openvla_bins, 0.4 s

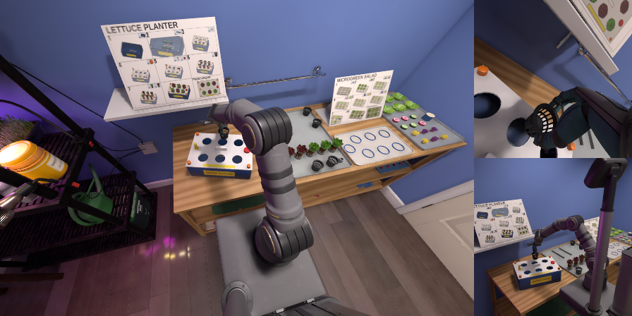R -67 -144 812, 0 58 82, 16 -81 57, 52, tips 13 8 105, 20 72 106, 6 72 105. Base. Head -13 55. Camera 1516, 0 -58 -82

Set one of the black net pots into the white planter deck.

67 136 136 128 101 90 115 127 130 127 128 128 128 128 128 128 128 128 128 128 128
